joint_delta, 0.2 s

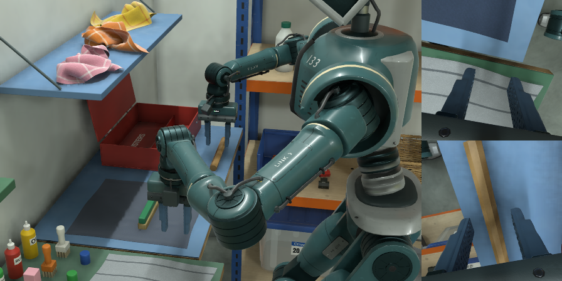R joints 48 65 -63 115 -110 86 -43, 384 -293 56, 0 1 -100, 100 0 0, 45. L joints 59 53 -71 117 -109 92 -30, 394 212 81, 1 0 -100, -100 1 -1, 39. Torso joints 385. Base. Camera 127 1272 799, 16 -89 -42, -98 -18 0

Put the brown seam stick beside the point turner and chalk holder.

R491519501497503486483500 L500500500499500500499500 B500500500
